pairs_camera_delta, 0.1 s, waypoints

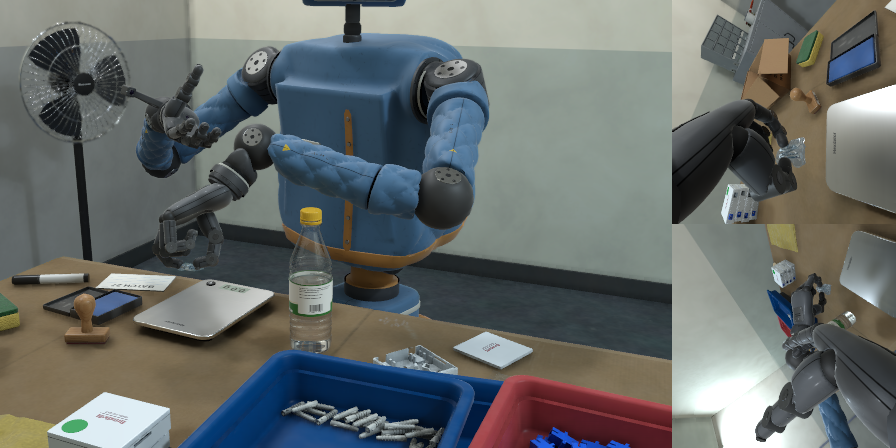R -236 -212 1240, 55 -44 -70, 8 87 -49, 96, tips 17 -13 122, 29 106 123, 6 107 125, -18 107 121. L -229 70 1115, 0 99 -12, 97 3 24, 6, tips 17 -28 107, 25 -58 108, 6 -44 73, -13 -40 65. Camera 500, 1 -96 -28

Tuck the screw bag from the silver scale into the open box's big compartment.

R: position x=+0 y=+0 z=+0 rotation rx=+0.1 ry=-0.3 rz=+0.4 thumb thumb_x=+0 thumb_y=-2 thumb_z=+0 index index_x=+0 index_y=+0 index_z=+0 ring ring_x=+0 ring_y=+0 ring_z=+0 | L: position x=+40 y=-30 z=-56 rotation rx=-0.6 ry=-1.4 rz=-0.5 grip=+1 thumb thumb_x=+0 thumb_y=+1 thumb_z=+0 index index_x=+0 index_y=+1 index_z=+0 middle middle_x=+0 middle_y=+0 middle_z=+0 ring ring_x=+0 ring_y=+0 ring_z=+0
